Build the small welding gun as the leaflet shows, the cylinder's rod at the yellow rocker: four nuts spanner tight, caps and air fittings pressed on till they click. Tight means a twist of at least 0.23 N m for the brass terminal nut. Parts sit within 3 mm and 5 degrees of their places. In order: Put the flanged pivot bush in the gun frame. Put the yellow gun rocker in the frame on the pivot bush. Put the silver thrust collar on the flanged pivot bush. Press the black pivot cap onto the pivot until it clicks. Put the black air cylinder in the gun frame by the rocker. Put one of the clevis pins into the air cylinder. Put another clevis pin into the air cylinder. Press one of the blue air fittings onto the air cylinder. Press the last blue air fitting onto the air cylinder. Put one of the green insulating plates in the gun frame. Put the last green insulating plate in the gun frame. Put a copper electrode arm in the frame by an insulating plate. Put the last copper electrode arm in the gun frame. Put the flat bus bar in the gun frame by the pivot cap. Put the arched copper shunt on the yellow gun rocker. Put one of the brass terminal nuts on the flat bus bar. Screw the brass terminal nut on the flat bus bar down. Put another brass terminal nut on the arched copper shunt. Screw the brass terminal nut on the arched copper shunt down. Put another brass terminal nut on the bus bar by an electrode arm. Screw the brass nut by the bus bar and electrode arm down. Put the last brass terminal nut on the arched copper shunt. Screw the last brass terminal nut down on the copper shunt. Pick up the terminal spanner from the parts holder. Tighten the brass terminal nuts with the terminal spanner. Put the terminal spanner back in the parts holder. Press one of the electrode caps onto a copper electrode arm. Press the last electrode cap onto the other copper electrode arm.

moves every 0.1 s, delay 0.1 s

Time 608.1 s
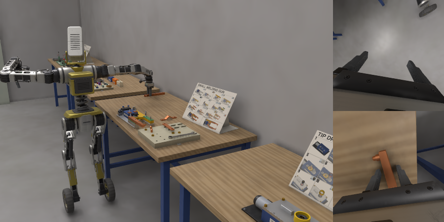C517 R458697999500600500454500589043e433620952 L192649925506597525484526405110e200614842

hold
R500499499500500500460
R500500500500500500460
R500500500500500500466
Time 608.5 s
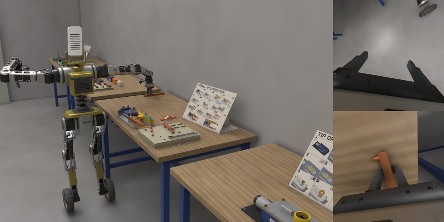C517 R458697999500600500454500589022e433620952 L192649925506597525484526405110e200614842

hold
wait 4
R493500494500497500500
R486500487500494500500
R483500482500493501500
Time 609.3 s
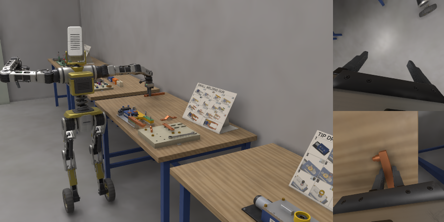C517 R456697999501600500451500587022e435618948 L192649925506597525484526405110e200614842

R483500482500494501500
R482500482500494500500e510494480
R484500484500494501500e508497482
R490500490
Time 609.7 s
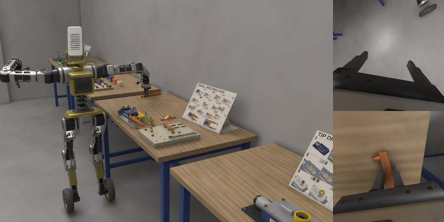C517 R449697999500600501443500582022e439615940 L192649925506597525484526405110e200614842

hold
R499500499499500500500
hold
hold
